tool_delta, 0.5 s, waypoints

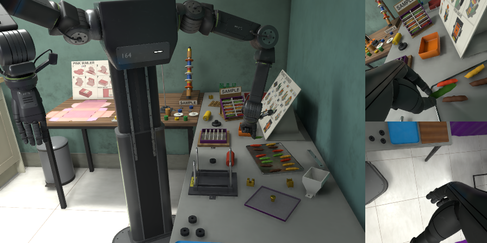R -377 270 711, -37 71 60, 37 71 -60, 81, tips 13 -10 103, 18 89 104, 3 90 105, -11 90 102, -24 88 86. L 296 627 1320, 21 98 1, 23 -4 -97, 0, tips 13 -31 105, 14 -48 106, 5 -37 59, -8 -34 52, -18 -33 47. Base. Camera 716, -2 37 93, 100 6 0

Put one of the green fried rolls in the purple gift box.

R499500500 L481436475499484457500t501494498i501506498m500500500r500500501l500500501 B500500499
